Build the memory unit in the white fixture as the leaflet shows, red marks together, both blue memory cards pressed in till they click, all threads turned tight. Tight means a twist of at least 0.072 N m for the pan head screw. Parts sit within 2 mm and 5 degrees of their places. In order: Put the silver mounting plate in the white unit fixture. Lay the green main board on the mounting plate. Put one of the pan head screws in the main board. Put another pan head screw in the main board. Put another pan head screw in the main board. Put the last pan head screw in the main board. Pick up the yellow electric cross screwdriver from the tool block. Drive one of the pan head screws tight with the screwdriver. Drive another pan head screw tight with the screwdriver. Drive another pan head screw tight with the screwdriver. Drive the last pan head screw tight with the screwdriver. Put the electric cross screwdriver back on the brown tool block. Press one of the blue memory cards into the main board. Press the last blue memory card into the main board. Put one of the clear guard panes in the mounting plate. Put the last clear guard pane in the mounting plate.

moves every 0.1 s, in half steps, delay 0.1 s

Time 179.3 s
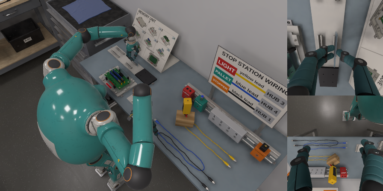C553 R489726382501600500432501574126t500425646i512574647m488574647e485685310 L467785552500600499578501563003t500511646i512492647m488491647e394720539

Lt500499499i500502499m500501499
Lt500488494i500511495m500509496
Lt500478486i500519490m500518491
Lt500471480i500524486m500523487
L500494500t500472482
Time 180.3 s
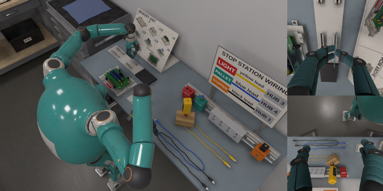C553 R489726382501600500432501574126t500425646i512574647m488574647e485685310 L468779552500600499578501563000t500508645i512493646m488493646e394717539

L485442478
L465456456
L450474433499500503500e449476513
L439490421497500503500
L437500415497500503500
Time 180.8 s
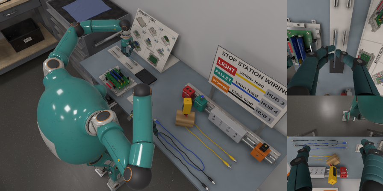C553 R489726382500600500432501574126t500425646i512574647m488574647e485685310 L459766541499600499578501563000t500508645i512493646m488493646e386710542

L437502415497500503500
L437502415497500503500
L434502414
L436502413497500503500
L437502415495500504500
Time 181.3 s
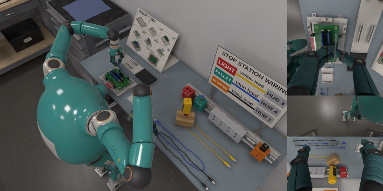C553 R489726382501600500432501574126t500425646i512574647m488574647e485685310 L441766518497600498578503563000t500508645i512493646m488493646e373708544

L441510420
L449522430
L464532452e492506501
L482534477
L495526493
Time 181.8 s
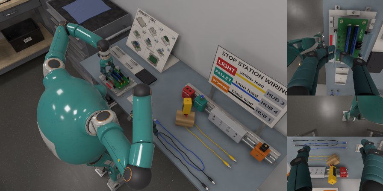C553 R489726382501600500432501574126t500425646i512574647m488574647e485685310 L429770502496600497578505563000t500508645i512493646m488493646e368708544

L499516498496500501500
hold
L500502500
hold
hold
hold
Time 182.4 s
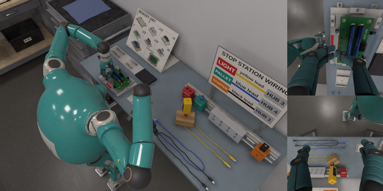C553 R489726382501600500432501574126t500425646i512574647m488574647e485685310 L428774501495600495578507563000t500508645i512493646m488493646e368710544

L500502500
L500506500
L500510500503500501500
L501512502
L501512502
L500512500
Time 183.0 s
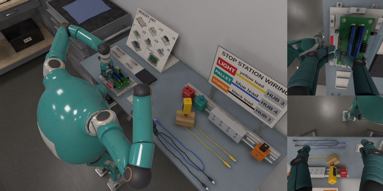C553 R489726382501600500432501574126t500425646i512574647m488574647e485685310 L428776501495600497578506563000t500508645i512493646m488493646e369711544

L500512500
L500512500
L500512500
L500512500t500473483m500523487
L500510500
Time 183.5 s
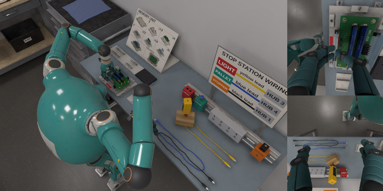C553 R489726382501600500432501574126t500425646i512574647m488574647e485685310 L428779501495600497578506563000t500508645i512493646m488493646e369713544

L500510500
L500512500
L500512500
L500508500
L500504500
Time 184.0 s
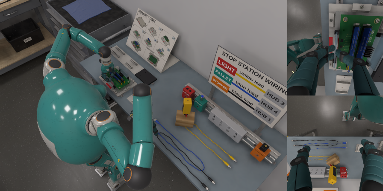C553 R489726382501600500432501574126t500425646i512574647m488574647e485685310 L428782501495600496578506563000t500508645i512493646m488493646e369715544

L500504500
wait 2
L500502500t500486493i500513494m500512494
L500500500t500501500i500501500m500501500
Lt500501500i500499500m500499500
L500498500t500502500i500497500m500497500
L500486500t500503500i500496500m500496500
L501468502t500508500i500491500m500492500
L501452504t500513500i500487500m500487500
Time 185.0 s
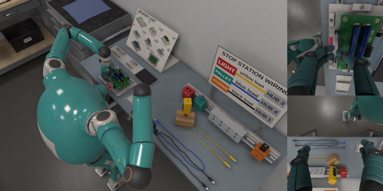C553 R489726382501600500432501574126t500425646i512574647m488574647e485685311 L428781501495600496578506563004t500511645i512490647m488490646e369714544

L504442509t500510500
L510434526501500497500
L514434542504500494500
L514440548504500494500
L516446545505500496500
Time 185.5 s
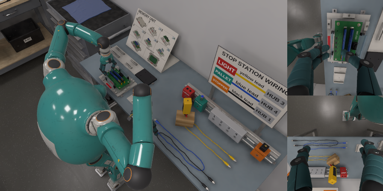C553 R489726382501600500432501574126t500425646i512574647m488574647e484685310 L430765506497600498578504563029t500523645i512478647m488478646e366706544

L511462534t500501500
L509476522501500497500
L504488511
L502494506502500499500
hold
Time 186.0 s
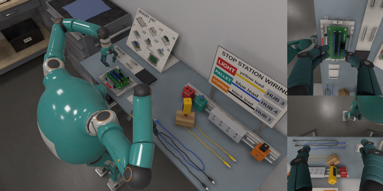C553 R489726382501600500432501574126t500425646i512574647m488574647e485685311 L433756514500600500578500563030t500524645i512477647m488477646e364702543

hold
hold
hold
hold
hold
